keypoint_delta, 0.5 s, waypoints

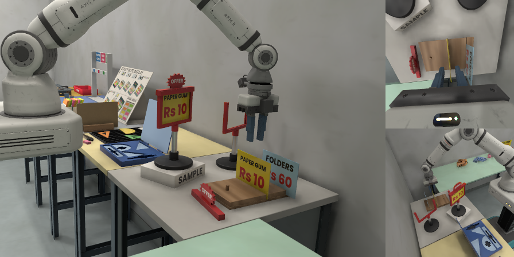R 189 253 1008, 0 100 0, 87 0 50, 26. Base. Camera 423, 1 23 97, 100 -4 0

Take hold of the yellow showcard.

R500571498 B500500500
